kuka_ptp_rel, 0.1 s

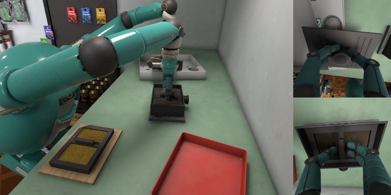R joints 146 37 -88 70 114 -93 -31, 557 24 64, 0 1 -100, -8 100 1, 25, tips 0 -22 146, 12 20 147, -12 20 147. L joints 149 85 -92 91 -67 103 -46, 527 310 120, 1 0 -100, 9 -100 0, 23, tips 0 20 145, 12 -14 144, -12 -26 147. Torso joints 283. Base. Camera 587 -649 402, -14 87 -47, 99 17 1

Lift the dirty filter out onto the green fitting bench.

R: PTP_REL {A1 -0.13, A2 0.23, A3 0.01, A4 0.40, A5 -0.10, A6 0.15, A7 0.12}
R: GRIP(14.9)
R: SET_thumb({thumb_x 0.0, thumb_y 1.0, thumb_z 0.0})
R: SET_index({index_x 0.0, index_y -1.0, index_z 0.0})
R: SET_middle({middle_x 0.0, middle_y -1.0, middle_z 0.0})
L: GRIP(7.7)
